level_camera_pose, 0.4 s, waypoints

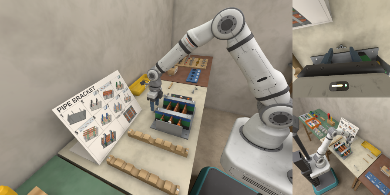R 36 510 683, 0 100 0, 49 0 87, 54. Base. Camera 558, -2 54 84, 100 4 0
R509627421500600500549500587054 B500500500

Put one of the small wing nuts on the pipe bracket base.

R509635421499600501547500588054
